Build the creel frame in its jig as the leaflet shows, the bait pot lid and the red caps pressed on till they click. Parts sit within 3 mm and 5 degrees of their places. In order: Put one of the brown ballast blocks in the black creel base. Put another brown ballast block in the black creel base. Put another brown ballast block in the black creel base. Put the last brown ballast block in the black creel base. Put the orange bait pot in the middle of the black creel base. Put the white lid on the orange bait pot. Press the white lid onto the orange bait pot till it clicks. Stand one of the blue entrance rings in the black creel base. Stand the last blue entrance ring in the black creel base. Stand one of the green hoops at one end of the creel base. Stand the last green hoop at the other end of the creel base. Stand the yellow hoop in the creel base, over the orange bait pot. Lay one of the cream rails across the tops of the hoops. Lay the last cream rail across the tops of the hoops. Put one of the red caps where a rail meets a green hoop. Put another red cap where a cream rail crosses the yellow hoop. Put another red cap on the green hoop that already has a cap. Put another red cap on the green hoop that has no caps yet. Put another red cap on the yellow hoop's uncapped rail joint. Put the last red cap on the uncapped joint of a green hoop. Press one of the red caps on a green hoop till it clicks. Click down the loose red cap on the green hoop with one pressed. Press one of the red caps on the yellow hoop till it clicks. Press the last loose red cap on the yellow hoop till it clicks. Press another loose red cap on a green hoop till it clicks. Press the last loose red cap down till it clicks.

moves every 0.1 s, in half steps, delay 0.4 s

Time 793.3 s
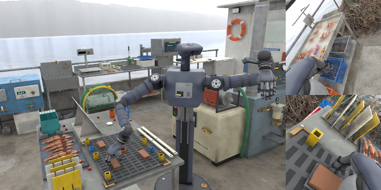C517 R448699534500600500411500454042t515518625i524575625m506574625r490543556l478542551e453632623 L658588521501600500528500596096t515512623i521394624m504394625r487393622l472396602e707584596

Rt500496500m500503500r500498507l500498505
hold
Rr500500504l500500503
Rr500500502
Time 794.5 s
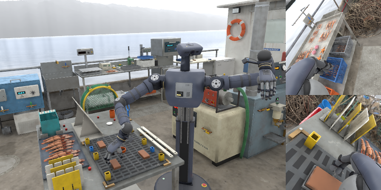C517 R448694534500600500411500454059t515509625i524583625m506584625r490541566l479539559e452631623 L658588521501600500528500596096t515512623i521394624m504394625r487393622l472396602e707584596

R500494500
hold
hold
hold
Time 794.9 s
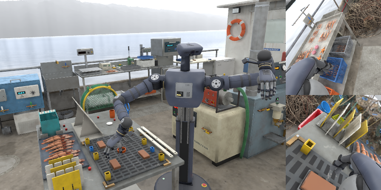C517 R448685534500600500411500454059t515509625i524583625m506584625r490541566l478539559e450627624 L658588521501600500528500596096t515512623i521394624m504394625r487393622l472396602e707584596

hold
R499502498
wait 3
Ri500502500m500499500
Rt500495501i498507501m499488496
Rt500488500i495515500m499470480
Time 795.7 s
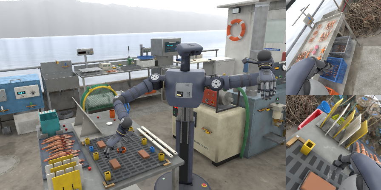C517 R447686534500600500411500454059t515509625i524583625m506584625r490541566l478539559e450627624 L658588521501600500528500596096t515512623i521394624m504394625r487393622l472396602e707584596

Rt500482499i494515500m499464462
Rt500484498i494514498m500474459
Ri498508498m501490474
Ri497504499m501497489
Rm501500494
hold
